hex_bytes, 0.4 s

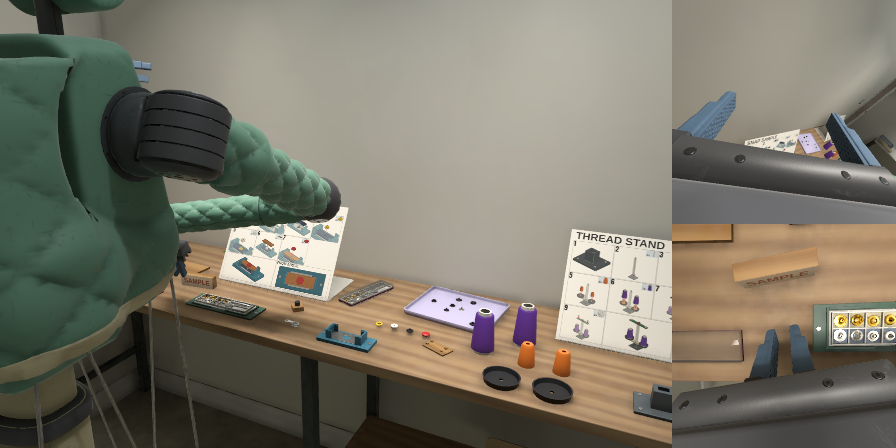R -489 624 1560, 12 91 39, 96 0 -29, 16. L -600 32 1769, 92 12 37, 39 -33 -86, 110. Base. Camera 711, 0 29 96, 100 1 0

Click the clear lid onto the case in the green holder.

81867E8109718824D7DBA800800800800800800000800800800
